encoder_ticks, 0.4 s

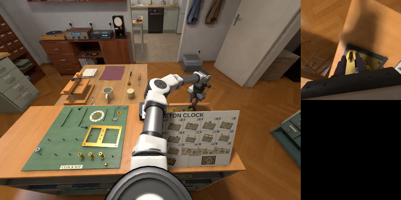R joints 1 92 106 60 81 77 -4, 812 -326 58, 2 0 -100, -83 -56 -1, 28. Torso joints 669. Base. Camera 251 -2 663, 70 -2 -71, -3 -100 0
2055,3098,3253,2736,2968,2920,2002,28,669,0,0,2048

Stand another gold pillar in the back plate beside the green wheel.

1966,3170,3221,2863,2938,2958,1940,28,669,0,0,2048
